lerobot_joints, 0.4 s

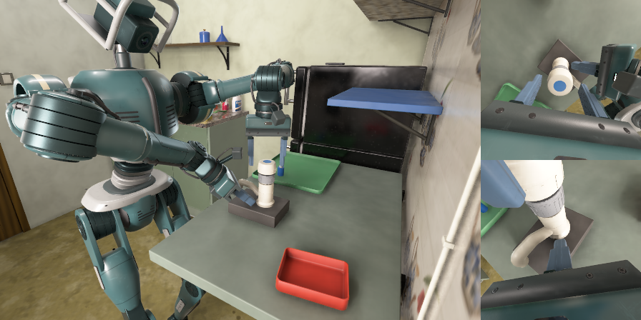R joints 98 10 -116 118 -148 48 -94, 384 120 950, 44 58 -69, 80 -60 1, 0. L joints 109 43 -98 112 -76 90 -166, 409 157 1064, 1 0 -100, -81 -59 -1, 70. Torso joints 417. Base. Camera 756 -373 1308, -59 72 -36, 77 64 0
{"right_j1.pos": 97.6, "right_j2.pos": 9.6, "right_j3.pos": -116.3, "right_j4.pos": 117.7, "right_j5.pos": -148.1, "right_j6.pos": 47.6, "right_j7.pos": -94.4, "right_grip.pos": 0, "left_j1.pos": 108.8, "left_j2.pos": 43.2, "left_j3.pos": -97.6, "left_j4.pos": 111.9, "left_j5.pos": -75.9, "left_j6.pos": 90.0, "left_j7.pos": -166.3, "left_grip.pos": 64, "t1.pos": 417.1, "forward.pos": 0.0, "left.pos": 0.0, "turn_left.pos": 0.0}

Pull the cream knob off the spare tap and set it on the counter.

{"right_j1.pos": 97.2, "right_j2.pos": 8.7, "right_j3.pos": -117.8, "right_j4.pos": 116.8, "right_j5.pos": -148.3, "right_j6.pos": 46.7, "right_j7.pos": -93.4, "right_grip.pos": 0, "left_j1.pos": 107.3, "left_j2.pos": 43.3, "left_j3.pos": -98.4, "left_j4.pos": 112.2, "left_j5.pos": -77.5, "left_j6.pos": 88.6, "left_j7.pos": -166.1, "left_grip.pos": 64, "t1.pos": 415.9, "forward.pos": -0.1, "left.pos": 0.0, "turn_left.pos": 0.0}
